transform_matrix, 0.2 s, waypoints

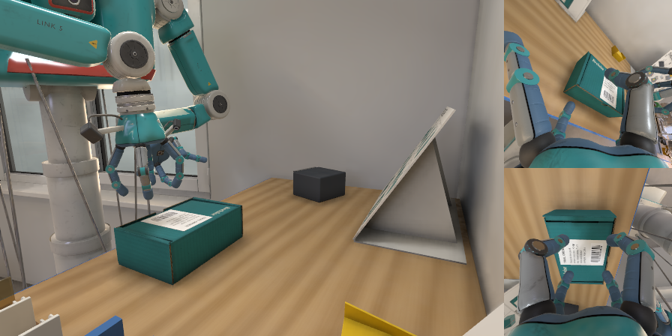R 382 28 925, 1 7 -100, -87 50 3, 72, tips 0 -43 123, 43 0 123, 0 43 123, -43 0 123. L 247 166 915, 90 14 -42, 41 7 91, 66, tips 0 40 124, 96 0 109, 0 -39 123, -96 0 108. Base. Camera 878 -203 1057, -70 68 -20, 70 71 -2
right matrix: -0.497 -0.868 0.010 0.382 -0.865 0.496 0.073 0.028 -0.068 0.027 -0.997 0.925; gripper: 0.072; thumb: 0.000 -0.043 0.123; index: 0.043 0.000 0.123; middle: 0.000 0.043 0.123; ring: -0.043 0.000 0.123
left matrix: -0.153 0.413 0.898 0.247 0.988 0.065 0.139 0.166 -0.002 0.908 -0.418 0.915; gripper: 0.066; thumb: 0.000 0.040 0.124; index: 0.096 0.000 0.109; middle: 0.000 -0.039 0.123; ring: -0.096 0.000 0.108
base: 0.000 0.000 0.000

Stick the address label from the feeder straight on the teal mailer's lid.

right matrix: -0.498 -0.867 -0.002 0.393 -0.862 0.495 0.108 -0.008 -0.092 0.056 -0.994 0.947; gripper: 0.088; thumb: 0.000 -0.053 0.123; index: 0.054 0.000 0.123; middle: 0.000 0.054 0.123; ring: -0.054 0.000 0.123
left matrix: -0.154 0.413 0.898 0.247 0.988 0.066 0.139 0.167 -0.002 0.908 -0.418 0.915; index: 0.097 0.000 0.108; middle: 0.000 -0.040 0.123; ring: -0.096 0.000 0.109
